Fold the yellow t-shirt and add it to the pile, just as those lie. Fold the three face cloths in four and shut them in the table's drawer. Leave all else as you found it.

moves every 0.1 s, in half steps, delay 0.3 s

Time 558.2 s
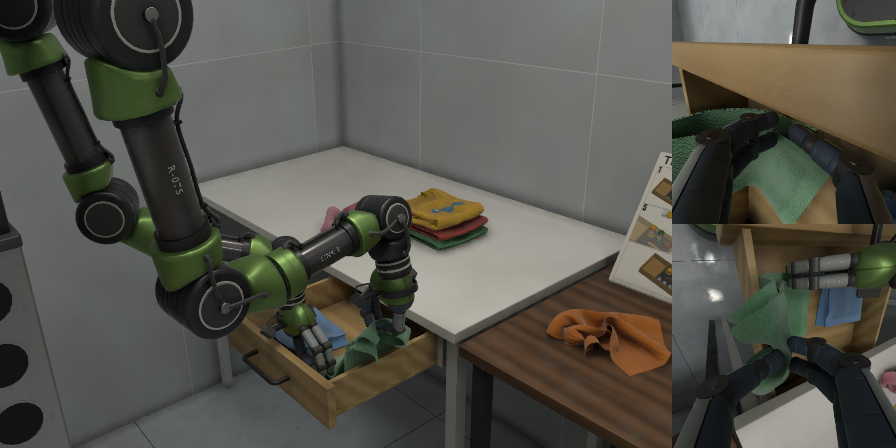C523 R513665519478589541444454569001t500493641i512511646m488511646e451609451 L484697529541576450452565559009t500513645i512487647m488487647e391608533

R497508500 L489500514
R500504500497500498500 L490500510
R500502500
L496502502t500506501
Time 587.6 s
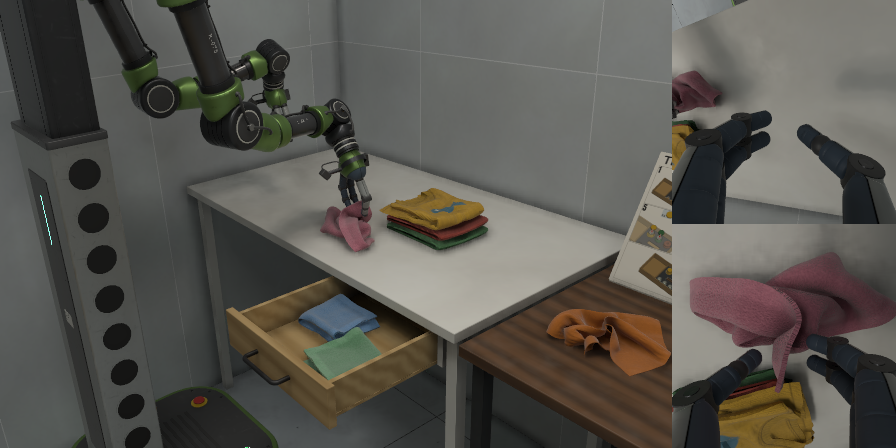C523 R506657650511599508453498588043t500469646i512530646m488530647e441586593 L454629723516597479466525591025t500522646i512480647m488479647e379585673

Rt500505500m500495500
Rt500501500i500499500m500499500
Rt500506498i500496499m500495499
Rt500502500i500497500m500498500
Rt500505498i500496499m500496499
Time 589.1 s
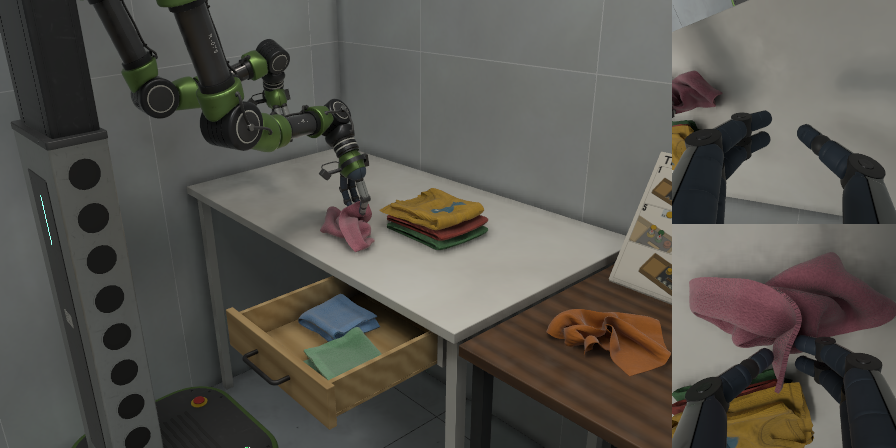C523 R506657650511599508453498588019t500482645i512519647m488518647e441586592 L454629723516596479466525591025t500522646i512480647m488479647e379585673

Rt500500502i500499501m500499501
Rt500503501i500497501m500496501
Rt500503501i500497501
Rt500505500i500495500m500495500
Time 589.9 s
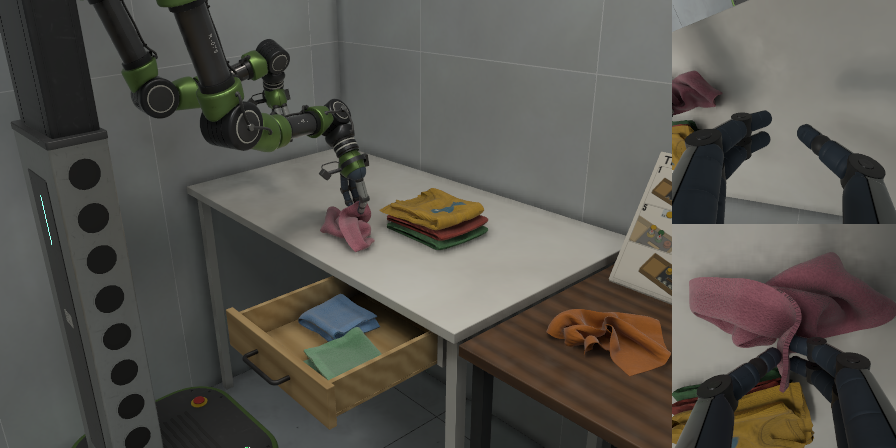C523 R506657650511599508453498588005t500489646i512512647m488511647e441586592 L454629723516596479466525591025t500522646i512480647m488479647e379585673

Rt500503499i500493499
Rt500502499i500493499m500496498
Rt500509496i500494497m500491496
Rt500519490i500487493m500485492
Rt500527485i500481490m500479489
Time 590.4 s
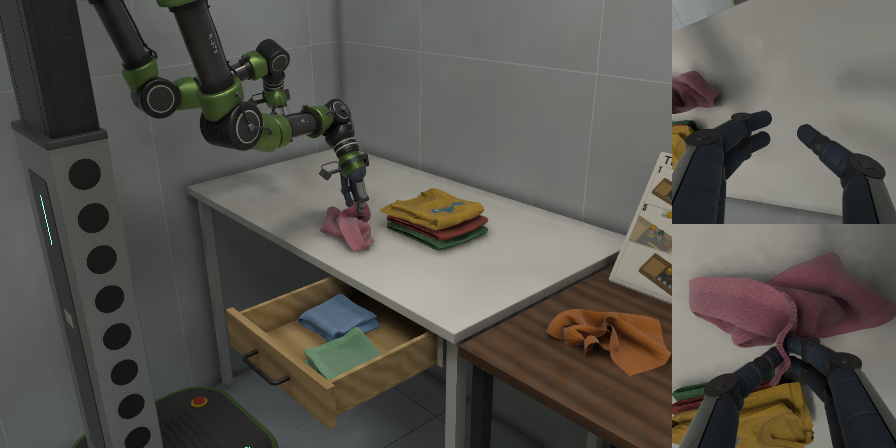C523 R506657650511599508453498588000t500492647i512507648m488506649e441586592 L454629723516596479466525591025t500522646i512480647m488479647e379585673

Rt500527484i500480489m500478488
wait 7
R497484497501496498500 L497498497
R494466498503490500500 L496498499
R490448497504484501500 L493498499
R487436500506482502500 L492498501
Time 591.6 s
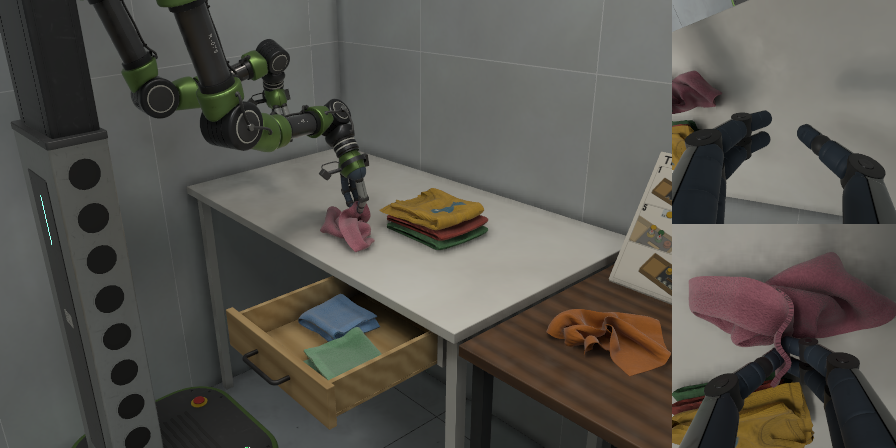C523 R506657650511599508453498588000t500494646i512505647m488505647e441586592 L454629723516596479466525591025t500522646i512480647m488479647e379585673

R487424503507476504500 L492496501
R485418506509472505500 L490496502498500499500t500501500i500499500m500499500
R486416511505466504500 L490496502
R485418516500460500500 L487496503
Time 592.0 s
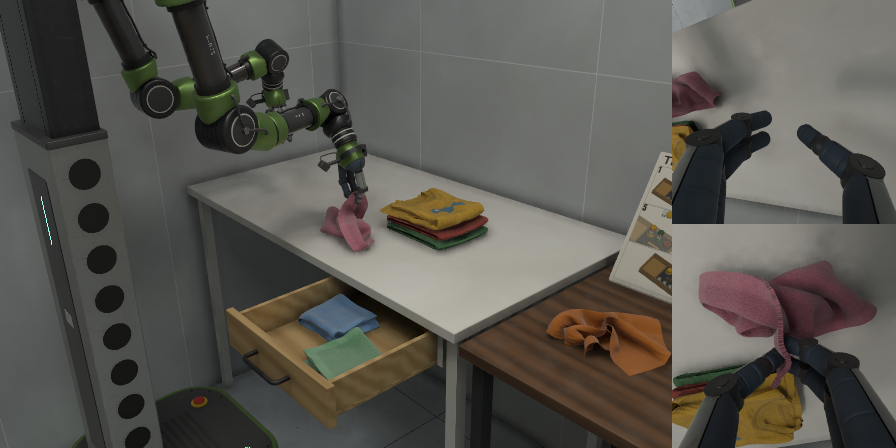C523 R504649650510599512446495584000t500494646i512505647m488505647e438587589 L453629723516596479466525591025t500522646i512480647m488479647e379585672

R485422524497456497500 L487496503
R486426530495456496500 L487498503
R485432534494456495500 L487498503498500499500
R484436539494456495500 L487496503
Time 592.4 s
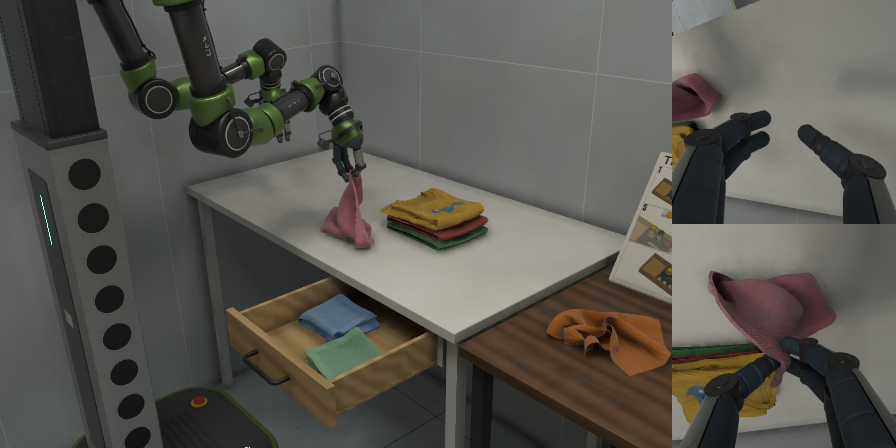C523 R502635652505599516430492571000t500494646i512505647m488505647e436588586 L452629724517596479466526590027t500523646i512479647m488479647e378585672

R483440540493454496500 L487496503
R483444543494454498500 L487496503
R485448544495454496500 L486496501497500500500
R483450546497456495500 L486496501
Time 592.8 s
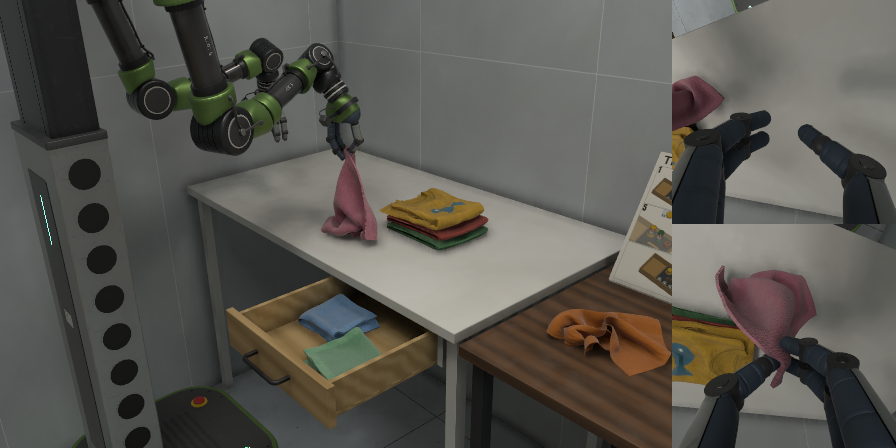C523 R499622658503599514413496549000t500494646i512505647m488504647e437587589 L450628724517596478466527590027t500523646i512479647m488479647e376586672

R482452547498458490500 L486498501
R481454549499458486500i500482490 L487498503
R481456552500458482500 L487496503
R483458556502460478500 L487494503498500499500
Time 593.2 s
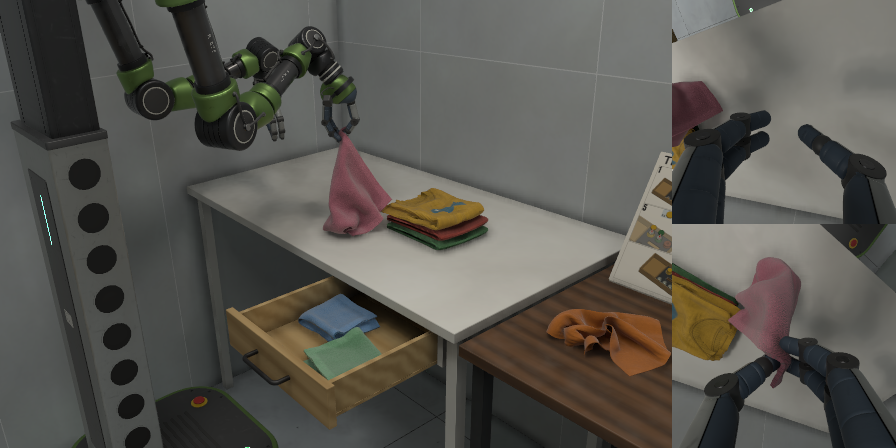C523 R497612667502599511403500522000t500494645i512504646m488504647e438586594 L448628725517596477466528590027t500523646i512479647m488479647e375586672

R483460559502460478500 L487496503
R483464561502460478500 L487496503
R485468560501462480500 L489498501
R487472557501466483500 L490498500i500499500
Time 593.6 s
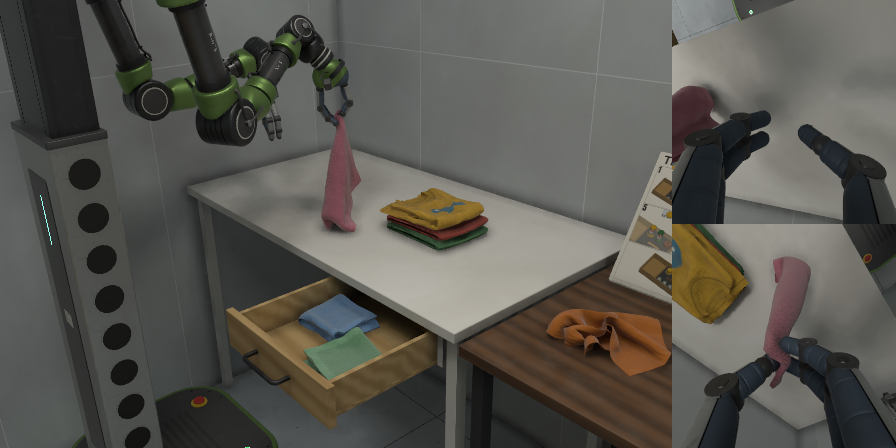C523 R494604676510599511401510496000t500494645i512504646m488504647e437585597 L446627726517596476466528590027t500523646i512479647m488479647e374586672

R489476548501472486500 L492498501
R490482541503476487500 L493496499498500499500
R491486534503480490500 L493496499
R493490525502484491500
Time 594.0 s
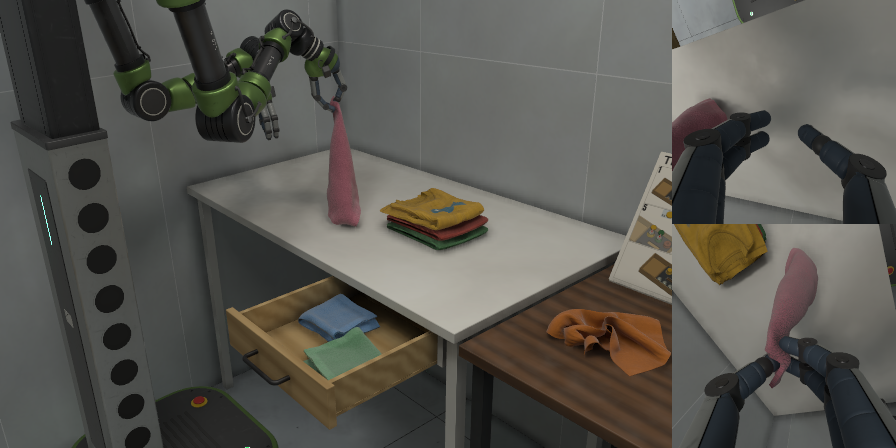C523 R491599688519597515406522473000t500495645i512504646m488505647e437584601 L444627726518595476466529590027t500523646i512479647m488479647e373587672

R496492515
hold
hold
hold
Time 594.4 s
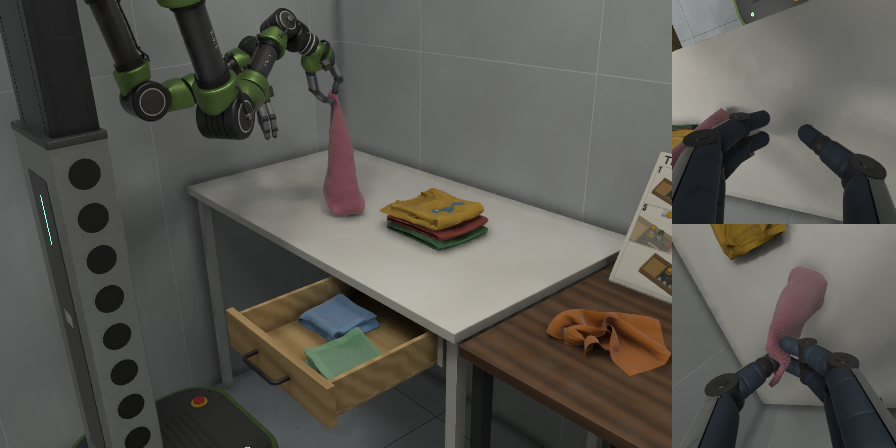C523 R490596695523595519413529461000t500495645i512504646m488505647e436584603 L443627727518595475466530589028t500523646i512478647m488479647e373587671

hold
hold
hold
R499500494
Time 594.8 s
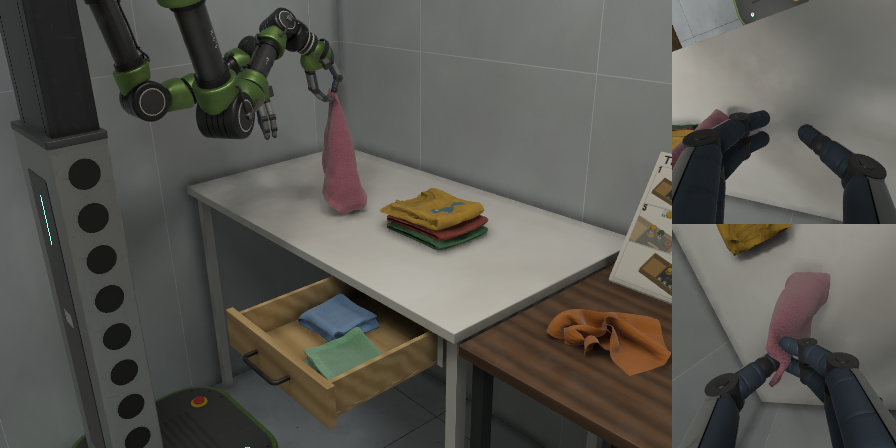C523 R490596696524595519413530460000t500495645i512504646m488505647e436583603 L442627727518595475466530589028t500523646i512478647m488479647e373587671

hold
hold
hold
hold
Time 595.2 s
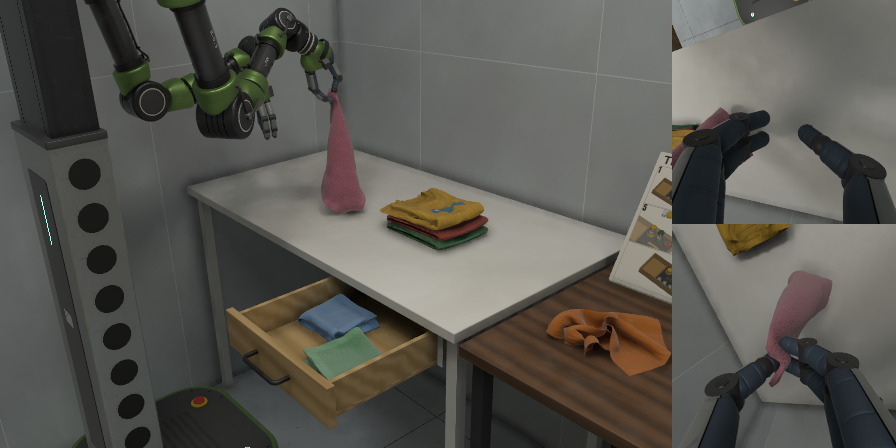C523 R490596696524595519413530460000t500495645i512504646m488505647e436583603 L442627727518595475466530589028t500523646i512478647m488479647e373587671

R498496499 L498496499
R498486499e502486504 L498486499e502486501
R500468497e502470504 L498470499e502470501
R500450497e502454504 L498452499e503456503
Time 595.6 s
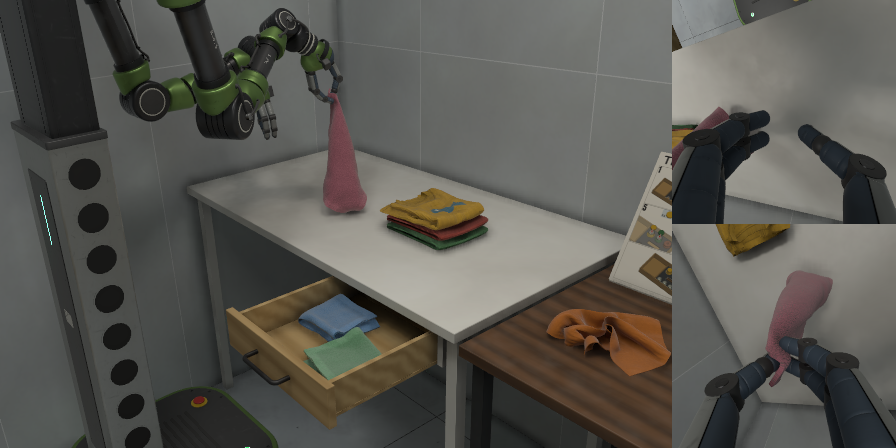C523 R490596695524595519413530460000t500495645i512504646m488505647e436584603 L443627727518595475466530589028t500523646i512478647m488479647e373587671

R500440497e503448505 L500440497e505450504
R500440497e503448505 L500438497e505448504
R500446497e502448504 L500444497e503450503
R498450499e502450501 L498450499e502450501
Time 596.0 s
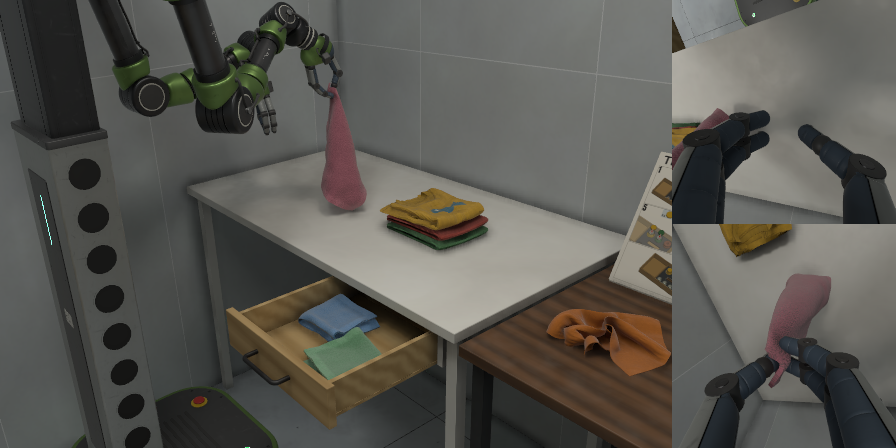C523 R490591695524595519413530460000t500495645i512504646m488505647e436579603 L442622727518595475466530589028t500523646i512478647m488479647e373583672

R497458497e500452500 L498460499e500450500
R497474497e500464497 L500476497e500462500
L498490496
R500498497
